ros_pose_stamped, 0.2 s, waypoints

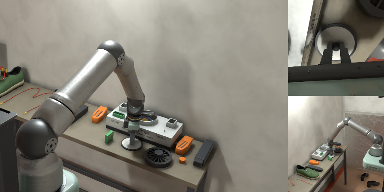R 625 -38 21, 0 0 -100, -89 -45 0, 16. Base. Camera -631 -595 975, 82 34 -46, 43 -90 10
pose: {position: {x: 0.6251, y: -0.0375, z: 0.0211}, orientation: {x: -0.851, y: 0.525, z: -0.001, w: 0.000}}
gripper: {position: 0.0161}
base: {forward: 0.0000, left: 0.0000, turn_left: 0.000}

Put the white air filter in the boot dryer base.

pose: {position: {x: 0.6251, y: -0.0375, z: 0.0281}, orientation: {x: -0.851, y: 0.525, z: -0.001, w: 0.000}}
gripper: {position: 0.0003}
base: {forward: 0.0000, left: 0.0002, turn_left: 0.000}
